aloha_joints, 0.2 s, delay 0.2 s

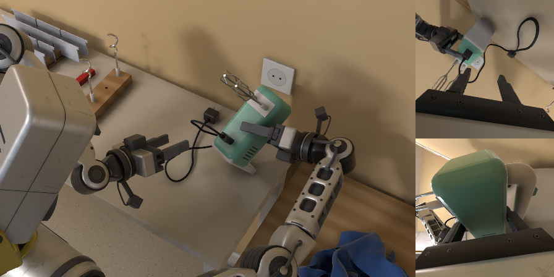R joints 75 29 -48 42 -50 91 -24, 589 -145 129, -4 97 -25, 60 -17 -78, 79. L joints 132 6 -117 130 -143 83 -25, 436 -31 152, 95 -21 -23, 10 90 -41, 61. Torso joints 295. Camera -115 -517 972, 55 39 -74, 59 -81 1
[2.298, 0.104, -2.047, 2.277, -2.503, 1.455, -0.440, 0.55, 1.308, 0.506, -0.832, 0.740, -0.867, 1.582, -0.422, 0.72, 0.295]

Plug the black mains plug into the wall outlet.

[2.094, 0.301, -2.021, 2.312, -2.596, 1.546, -0.031, 0.55, 1.290, 0.544, -0.825, 0.854, -0.875, 1.585, -0.458, 0.62, 0.295]
